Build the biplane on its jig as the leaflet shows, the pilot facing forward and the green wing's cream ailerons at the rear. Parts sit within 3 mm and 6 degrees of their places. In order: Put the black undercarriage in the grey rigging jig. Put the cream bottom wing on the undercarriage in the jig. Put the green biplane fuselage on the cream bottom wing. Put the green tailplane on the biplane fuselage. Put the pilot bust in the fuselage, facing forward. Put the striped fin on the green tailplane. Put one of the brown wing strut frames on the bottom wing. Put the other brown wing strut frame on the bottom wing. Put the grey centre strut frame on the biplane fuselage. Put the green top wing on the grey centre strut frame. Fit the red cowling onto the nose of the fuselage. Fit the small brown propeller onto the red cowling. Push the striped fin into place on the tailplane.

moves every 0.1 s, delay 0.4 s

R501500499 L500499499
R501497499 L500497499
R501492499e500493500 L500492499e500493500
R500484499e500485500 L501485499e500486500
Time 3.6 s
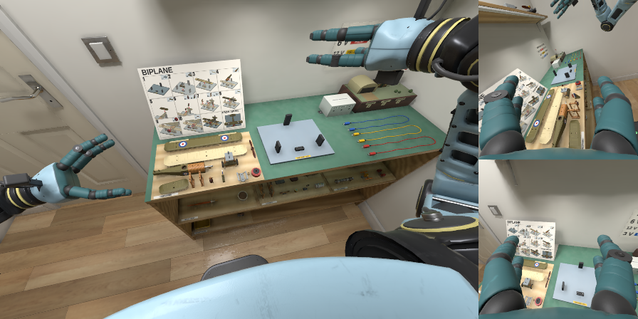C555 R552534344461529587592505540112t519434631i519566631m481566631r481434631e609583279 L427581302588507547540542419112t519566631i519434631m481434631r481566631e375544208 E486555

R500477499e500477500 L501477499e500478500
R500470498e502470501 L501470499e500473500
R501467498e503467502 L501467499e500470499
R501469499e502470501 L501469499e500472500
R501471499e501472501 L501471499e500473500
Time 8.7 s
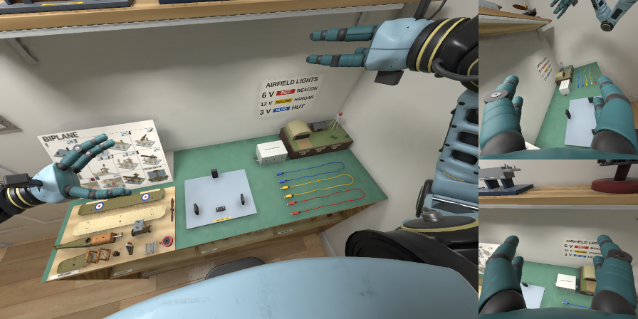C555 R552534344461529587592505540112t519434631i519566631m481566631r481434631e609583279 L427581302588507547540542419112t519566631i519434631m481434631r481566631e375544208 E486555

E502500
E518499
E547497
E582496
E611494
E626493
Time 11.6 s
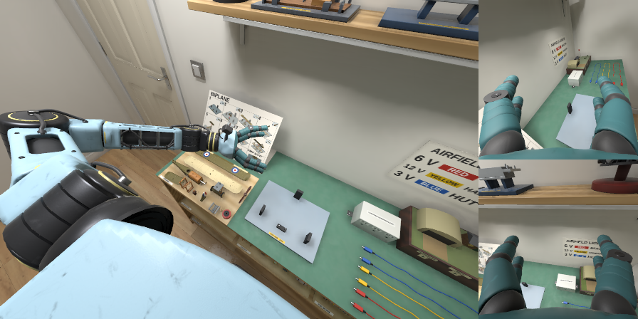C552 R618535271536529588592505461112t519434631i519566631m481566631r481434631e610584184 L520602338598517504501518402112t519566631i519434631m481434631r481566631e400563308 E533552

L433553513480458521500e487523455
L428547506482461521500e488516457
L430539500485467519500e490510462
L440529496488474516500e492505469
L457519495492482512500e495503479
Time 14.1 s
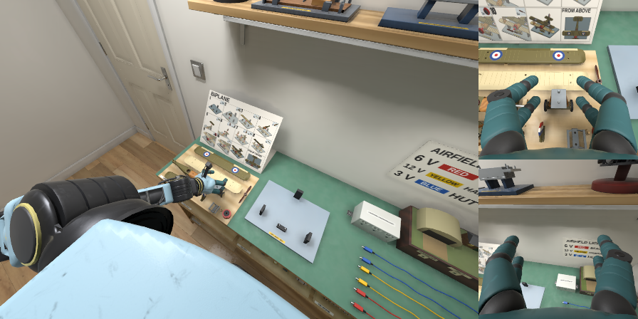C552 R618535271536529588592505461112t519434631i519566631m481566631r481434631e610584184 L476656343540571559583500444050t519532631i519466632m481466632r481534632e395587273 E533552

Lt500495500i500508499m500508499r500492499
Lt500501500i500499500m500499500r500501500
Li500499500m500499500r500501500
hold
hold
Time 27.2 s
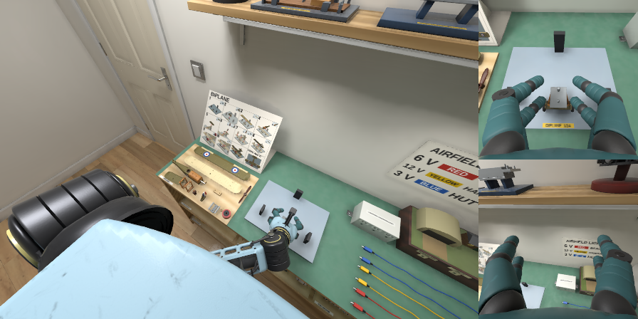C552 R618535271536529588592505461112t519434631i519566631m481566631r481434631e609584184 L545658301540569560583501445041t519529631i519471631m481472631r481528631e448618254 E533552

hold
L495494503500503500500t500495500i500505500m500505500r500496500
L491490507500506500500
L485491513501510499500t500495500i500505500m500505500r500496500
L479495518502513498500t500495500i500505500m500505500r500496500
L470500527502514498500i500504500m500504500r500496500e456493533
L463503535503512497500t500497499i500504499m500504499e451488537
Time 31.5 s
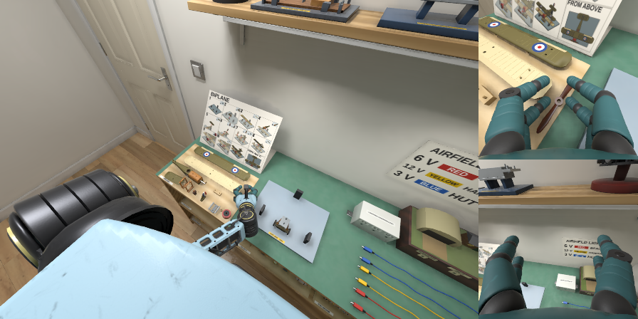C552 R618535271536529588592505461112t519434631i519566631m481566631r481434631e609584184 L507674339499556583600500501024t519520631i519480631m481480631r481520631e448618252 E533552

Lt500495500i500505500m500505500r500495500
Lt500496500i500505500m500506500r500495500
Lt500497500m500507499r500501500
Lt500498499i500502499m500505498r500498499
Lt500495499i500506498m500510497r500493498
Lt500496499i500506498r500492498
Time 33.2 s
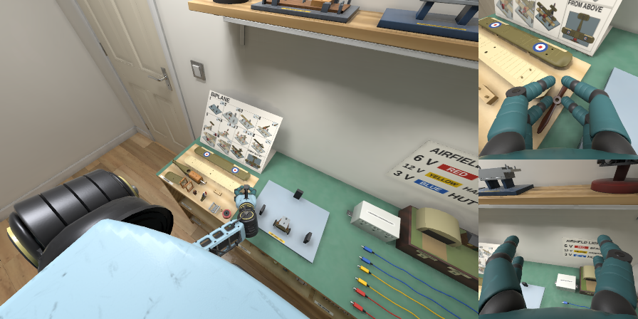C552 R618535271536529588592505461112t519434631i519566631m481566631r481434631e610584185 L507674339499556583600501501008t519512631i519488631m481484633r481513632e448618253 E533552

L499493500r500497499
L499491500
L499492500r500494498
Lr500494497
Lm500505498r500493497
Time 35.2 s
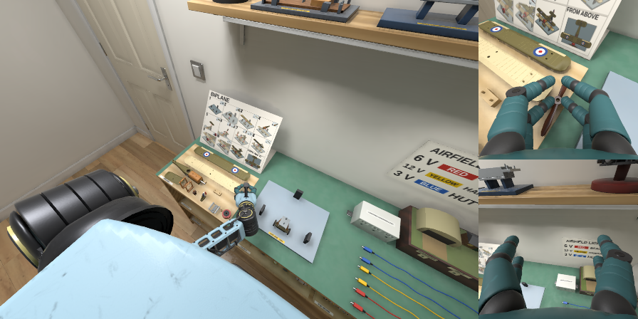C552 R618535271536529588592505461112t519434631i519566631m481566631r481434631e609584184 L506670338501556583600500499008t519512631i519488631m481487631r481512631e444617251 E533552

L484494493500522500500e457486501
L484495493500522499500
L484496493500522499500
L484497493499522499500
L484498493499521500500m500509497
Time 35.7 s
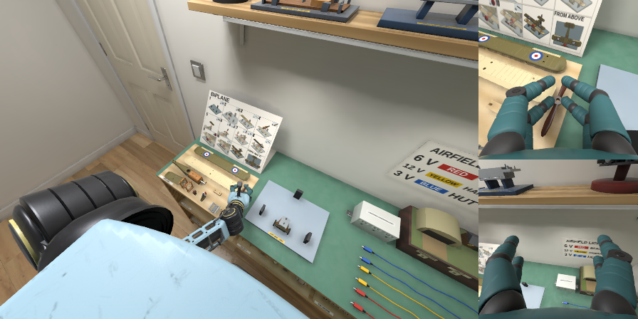C552 R618535271536529589592505461112t519434631i519566631m481566631r481434631e609584184 L502666336522557579596499473008t519512631i519488631m481487631r481512631e430613248 E533552

L485500494499519500500
L487503494500516500500
L490505496500513500500
L493508497500510500500m500509497
L496509499500507500500
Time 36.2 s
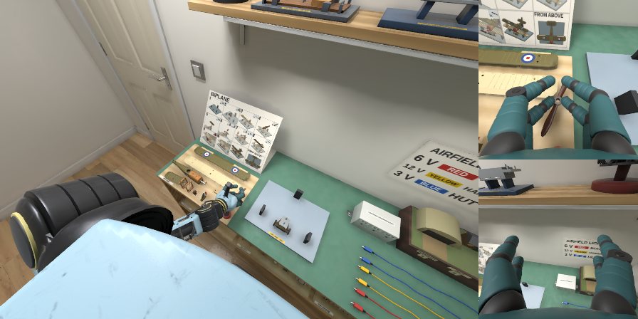C552 R618535271536529589592505461112t519434631i519566631m481566631r481434631e610584184 L497665333546558567583499444008t519512631i519488631m481487631r481512631e410604258 E533552

L498509499
L499508499m500510497r500491497
L500507499
L499506499m500510496
L499504499
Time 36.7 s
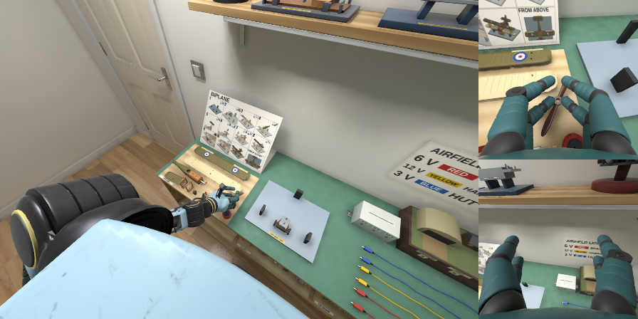C552 R618535271536529588592505461112t519434631i519566631m481566631r481434631e610584184 L494667331557558559573499431008t519512631i519488631m481487631r481512631e405600263 E533552

Lr500491496
hold
Lr500490496
hold
L500500500
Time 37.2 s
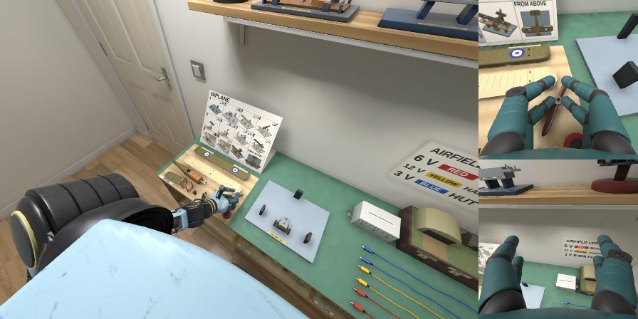C552 R618535271536529588592505461112t519434631i519566631m481566631r481434631e610584184 L494670331557558558572499431008t519512631i519488631m481488631r481513632e406601262 E533552

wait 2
L499502499500499499500
L499505499501498499500r500489496
L499506499
L499506499
L499505500
L499504500
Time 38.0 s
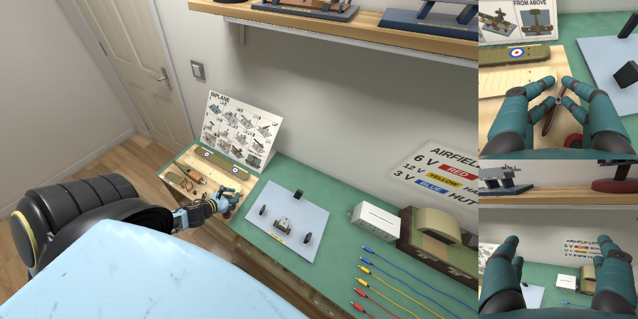C552 R618535271536529588592505461112t519434631i519566631m481566631r481434631e610584184 L494671331557557559573498431008t519512631i519488631m481488631r481513631e407602261 E533552

L500503500
L500502500m500510495
L500502500r500489495
L499502500
hold
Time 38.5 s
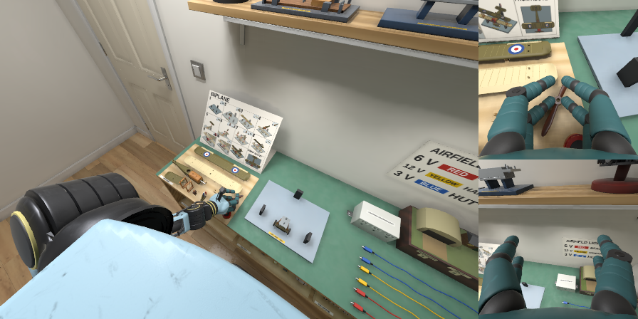C552 R618535271536529588592505461112t519434631i519566631m481566631r481434631e610584184 L494673331557557560573499432008t519512631i519488631m481488631r481512631e409603259 E533552

Lm500510496
L499500500
hold
hold
Lr500489496
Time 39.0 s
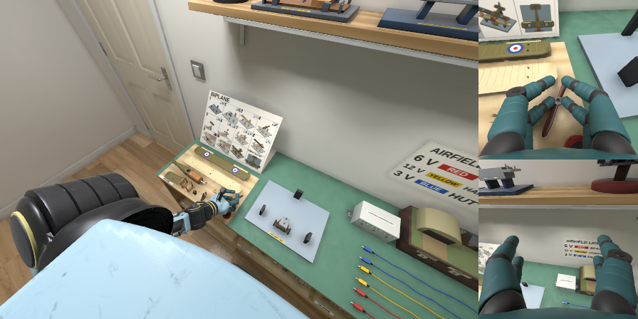C552 R618535271536529588592505461112t519434631i519566631m481566631r481434631e610584184 L494674331557556560573499432008t519512631i519488631m481488631r481512631e410604259 E533552

hold
Lm500511497
L499500499t500507500i500493500m500503498r500496497
Lt500509500i500492500m500500498r500499497
Lt500507500i500493500m500498498r500500497
Lm500498499r500501498
Lm500497499r500503499
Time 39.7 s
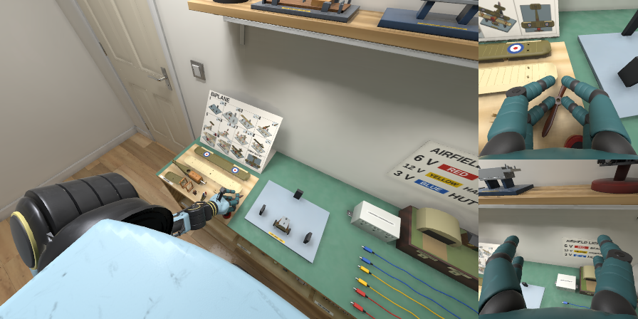C552 R618535271536529588592505461112t519434631i519566631m481566631r481434631e610584184 L494674331557557560573499432011t519514631i519487631m481488631r481513631e409604259 E533552

Lm500496500r500504500
Lm500495501r500505502
Lm500496502r500505503
hold
Lm500498501r500502501
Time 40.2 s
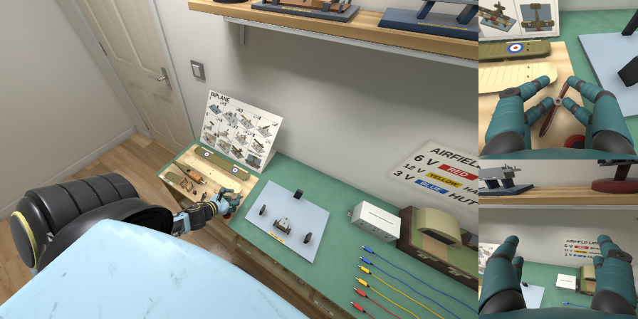C552 R618535271536529588592505461112t519434631i519566631m481566631r481434631e610584184 L494674331556557560573499432024t519521631i519480631m481484629r481515628e410604259 E533552

Lm500498501
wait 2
Lm500497501
hold
L499497500
L499495500
L499490500m500499500
L499488500
L500487499m500501500
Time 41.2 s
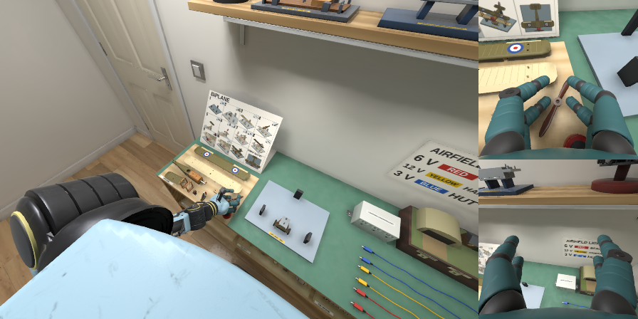C552 R618535271536529588592505461112t519434631i519566631m481566631r481434631e610584184 L494673331556557560573499432024t519521631i519480631m481480631r481520631e409603259 E533552

L500489499
L500492499m500501500
L499495500
hold
L499499500
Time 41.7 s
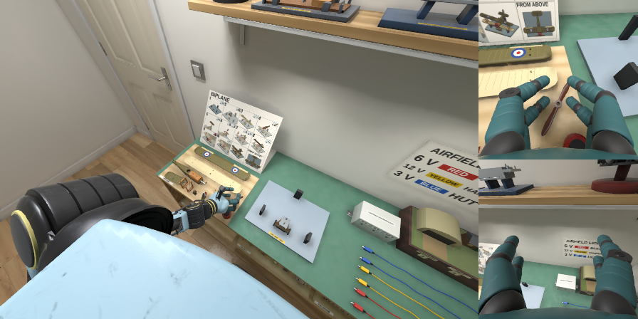C552 R618535271536529588592505461112t519434631i519566631m481566631r481434631e610584184 L494669331556557560573499432024t519521631i519480631m481479631r481520631e407601260 E533552

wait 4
L500499499
L501499499
hold
L500500500
hold
hold
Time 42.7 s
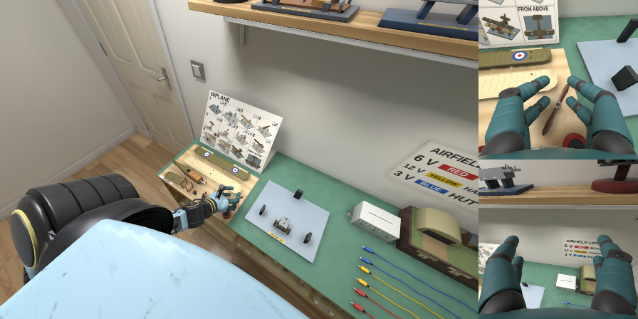C552 R618535271536529588592505461112t519434631i519566631m481566631r481434631e610584184 L494668331556557560573499432024t519521631i519480631m481479631r481520631e406601261 E533552

L499499500t500501500i500499500m500499500r500501500
L499496501499497501500t500513500i500487500m500488500r500513500
L498493502498494502500t500519500i500480500m500481500r500520500
L496491505496490503500r500517500
L494492508494486504500
L493493511492483505500e506506506
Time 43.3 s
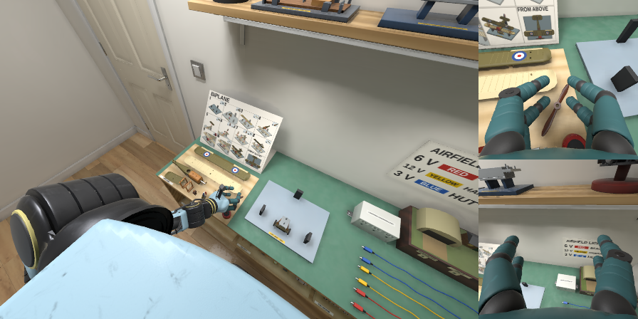C552 R618535271536529588592505461112t519434631i519566631m481566631r481434631e610584184 L494667331556557560574499433031t519524631i519477631m481477632r481523631e406601261 E533552

L492495512491481506500
L491497512490480506500t500501500
L491498512489479505500
L491498513489479504500
L492499512489479504500
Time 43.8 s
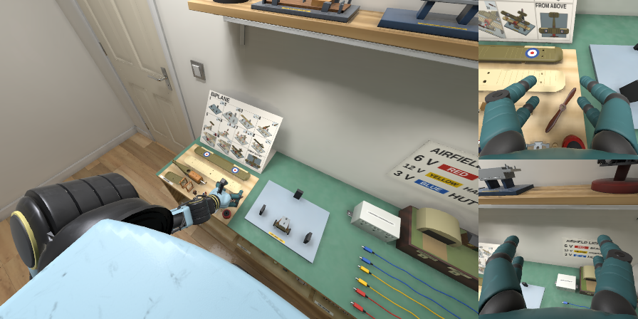C552 R618535271536529588592505461112t519434631i519566631m481566631r481434631e610584184 L491665335539566564586498449063t519540631i519460631m481461631r481540631e408603262 E533552

L492499512489480503500e524516507
L492500512489480503500e525516510
L492499512488480502500e526515511
L492499512488479501500e528514511
L492499512488479500500
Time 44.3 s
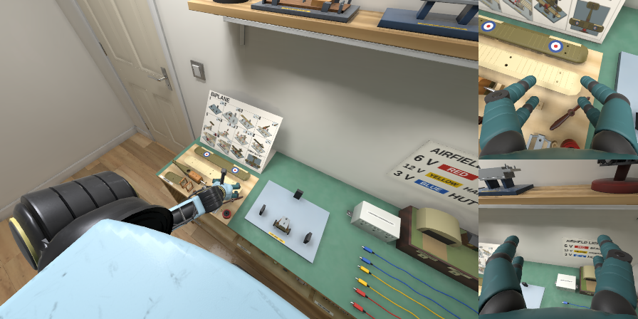C552 R618535271536529588592505461112t519434631i519566631m481566631r481434631e610584184 L487664341515578561598498478064t519540631i519460631m481461631r481540631e417610263 E533552

L492499512488479500500
L492499512488479499500
L492499512489479498500
L491499512489480498500
L491499512489480497500
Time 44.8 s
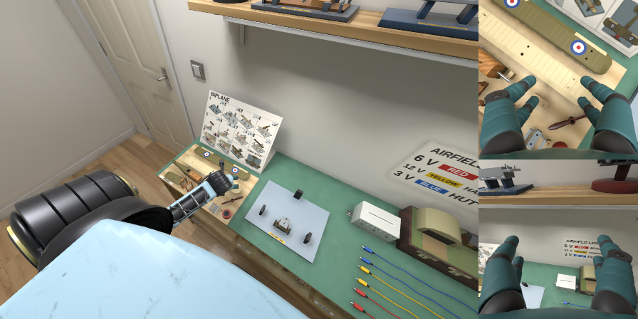C552 R618535271536529588592505461112t519434631i519566631m481566631r481434631e610584184 L483665346497588548600498509064t519540631i519460631m481461631r481540631e429615268 E533552

L491499512489480496500
L491499513489479495500e520501519
L490500513490479495500
L490500514490479494500
L489500514491480494500
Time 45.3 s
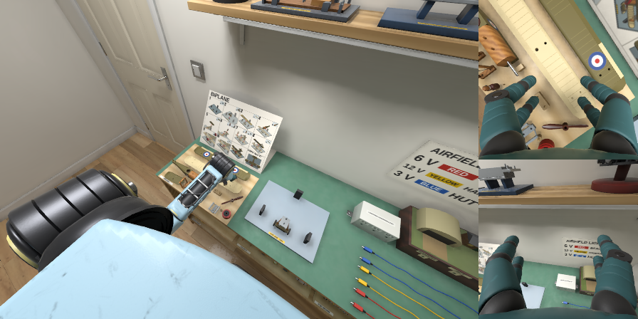C552 R618535271536529588592505461112t519434631i519566631m481566631r481434631e609584184 L480664351489595530592499539064t519540631i519460631m481461631r481540631e440618274 E533552

L490500513491480493500
L489501513492481493500
L490502513493482493500
L490504511494484494500e518498511
L492506509495486494500
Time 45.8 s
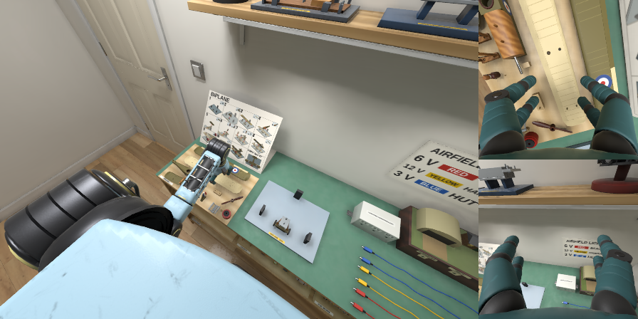C552 R618535271536529588592505461112t519434631i519566631m481566631r481434631e609584184 L476665356491599512576499565064t519540631i519460631m481461631r481540631e447618281 E533552

L495508505497490496500
L497508503498493497500
L499508501
L499508500
L499507499
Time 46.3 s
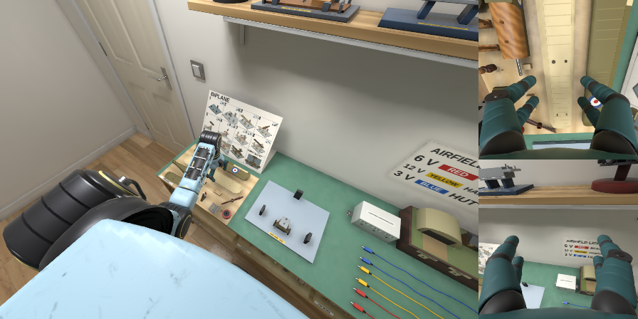C552 R617535270536529588592505461112t519434631i519566631m481566631r481434631e609584184 L472667361499600501558500581064t519540631i519460631m481461631r481540631e454617286 E533552

L499505499
L499503499
hold
hold
hold
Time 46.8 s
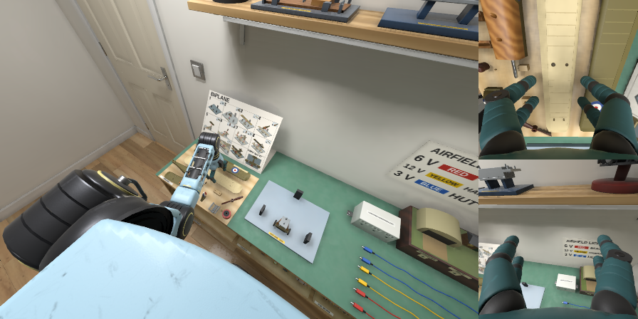C552 R617535270536529588592505461112t519434631i519566631m481566631r481434631e609584184 L472670361501600500556500583064t519540631i519460631m481461631r481540631e454617287 E533552

L499507499
L499514499
L499518499501500500500
L499516499
L499510499
hold
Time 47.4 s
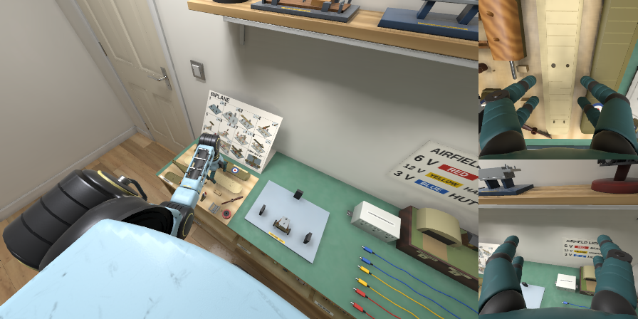C552 R617535270536529588592505461112t519434631i519566631m481566631r481434631e609584184 L472673361500600500556500583064t519540631i519460631m481461631r481540631e454617287 E533552

hold
Lm500499500
hold
hold
Lt500495500i500505500m500505500r500495500
hold
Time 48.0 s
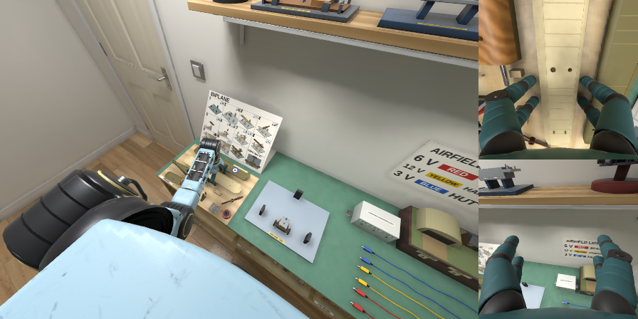C552 R618535271536529588592505461112t519434631i519566631m481566631r481434631e609584184 L472677361500600501556499583064t519540631i519460631m481460631r481540631e455617286 E533552

Lt500495500r500495500
Lt500495500i500505500m500505500r500495500
Lt500495500i500505500m500505500r500495500
Lt500499500m500501500
Lt500498500i500503500m500503500
Lt500495499i500509499m500509499r500493499
Lt500492499i500513499m500513499r500489498
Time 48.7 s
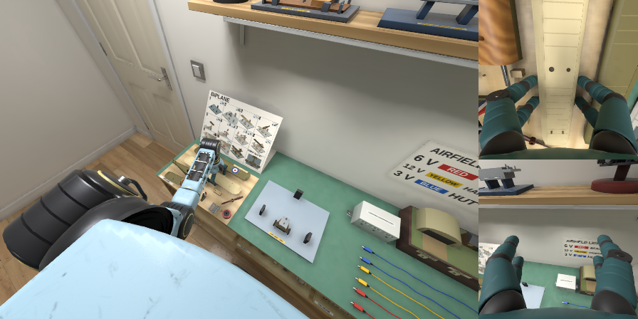C552 R618535271536529588592505461112t519434631i519566631m481566631r481434631e610584184 L472677361500600500556500583055t519534631i519462631m481462631r481534631e455617287 E533552

hold
hold
Lt500494499
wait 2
L499499500
L499496500
L499491500
L499487499
L499487499
L499489499
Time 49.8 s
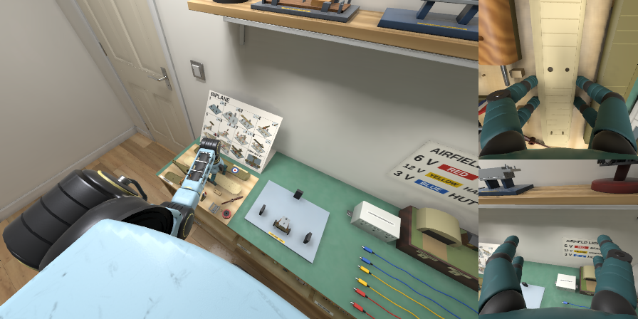C552 R618535271536529588592505461112t519434631i519566631m481566631r481434631e609584184 L472677361500600501556499583052t519532631i519464631m481463631r481532631e455617286 E533552

L500493500
L500496500
hold
hold
L499499499
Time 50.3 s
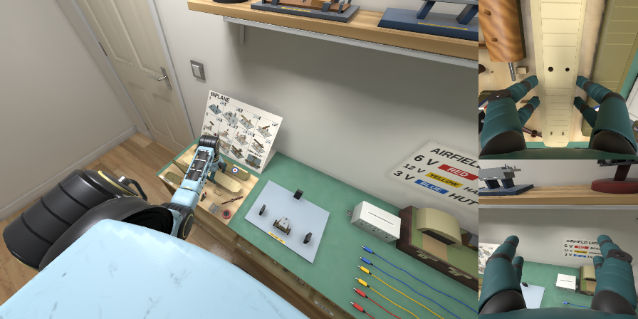C552 R617535270536529588592505461112t519434631i519566631m481566631r481434631e609584184 L472672361500600501556499583052t519532631i519464631m481463631r481532631e454617286 E533552

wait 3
L499495500500503500500
L499490499500507500500
L499485499500512500500
L499483499500516500500
L499480500500520500500
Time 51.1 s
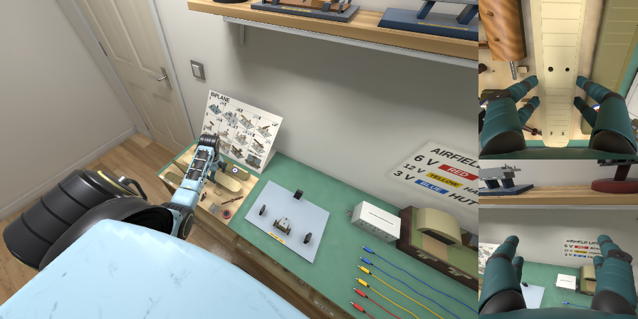C552 R617535270536529588592505461112t519434631i519566631m481566631r481434631e609584184 L472671361500600501556499583052t519532631i519464631m481463631r481532631e454617286 E533552

L500479500500522500500
L500479499500523500500e486497507
L500479498500524500500
L501479497500524500500
L502479497500524500500
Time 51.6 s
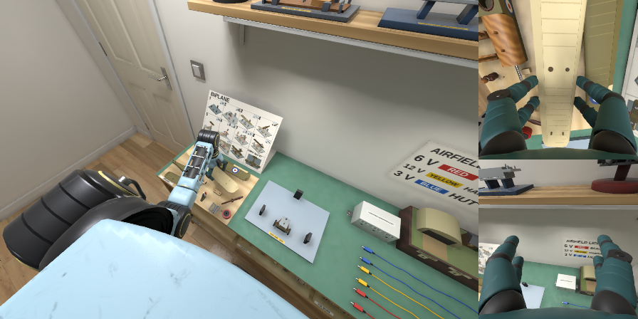C552 R617535270536529588592505461112t519434631i519566631m481566631r481434631e609584184 L472664361500600501575499567052t519532631i519464631m481463631r481532631e451617287 E533552

L503480496500524500500
L504481495500524500500
L506482494500524499500
L507482493500523500500
L509484492500523500500
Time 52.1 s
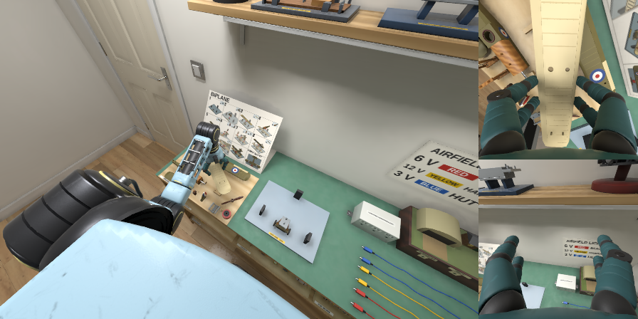C552 R617535270536529588592505461112t519434631i519566631m481566631r481434631e609584184 L473655360500600501593499536052t519532631i519464631m481463631r481532631e446615289 E533552

L510486490500524500500
L511487490500524499500
L512489488499524499500
L513491488499524500500
L514493488500524500500e493497505
